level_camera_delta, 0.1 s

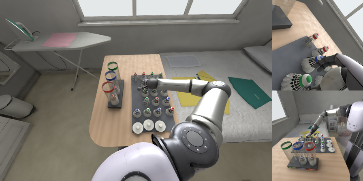R 81 621 428, -1 100 0, -7 0 100, 44, tips 13 11 104, 20 67 105, 5 68 105, -9 34 55. Base. Head -21 57. Camera 735, 0 84 54, 100 0 0

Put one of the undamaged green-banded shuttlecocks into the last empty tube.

R500525500500500500492t500505500i500495500m500495500r500500500 B500500500
